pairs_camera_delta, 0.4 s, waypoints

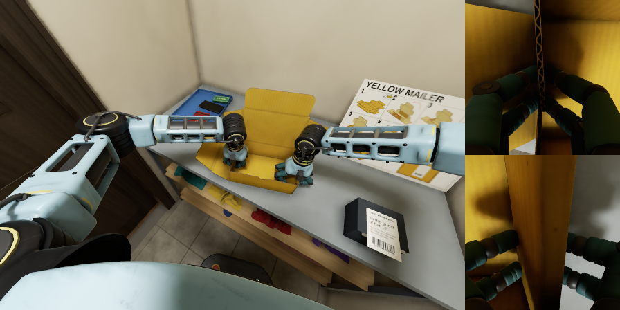R 225 98 593, 5 63 78, 97 15 -19, 23, tips 18 -26 111, 19 13 110, -19 12 109, -19 -27 111. L 15 28 636, 5 46 89, 98 17 -14, 0, tips 19 6 130, 19 -8 130, -19 -10 131, -19 4 131. Base. Head 14 52. Camera 1360, 0 -62 -79

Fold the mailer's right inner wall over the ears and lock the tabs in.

R: position x=+9 y=+9 z=+8 rotation rx=-0.6 ry=+1.4 rz=-1.1 grip=-23 thumb thumb_x=+0 thumb_y=+15 thumb_z=-9 index index_x=+0 index_y=-17 index_z=-16 middle middle_x=+0 middle_y=-17 middle_z=-16 ring ring_x=+0 ring_y=+22 ring_z=-14 | L: position x=+0 y=+2 z=+3 rotation rx=-0.3 ry=-0.3 rz=+0.1 thumb thumb_x=+0 thumb_y=-9 thumb_z=-4 index index_x=+0 index_y=+14 index_z=-7 middle middle_x=+0 middle_y=+15 middle_z=-6 ring ring_x=+0 ring_y=-16 ring_z=-8 | base forward=+0 left=+0 turn_left=+0.0
